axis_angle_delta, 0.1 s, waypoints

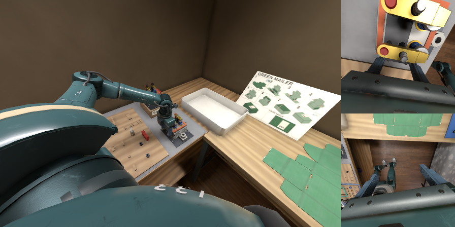R 367 -310 493, 0 0 -100, 0 -100 0, 110. L 427 343 53, 1 0 -100, -27 -96 0, 63. Base. Head 38 42. Camera 95 51 582, 58 46 -67, 62 -79 0

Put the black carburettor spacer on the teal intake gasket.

right position: 0.0 0.0 0.0
left position: 0.3 -0.1 0.0; rotation: 0.82 0.56 0.08 0.3; gripper: 5.6
base: -0.1 0.0 0.0
head: -0.1 0.0
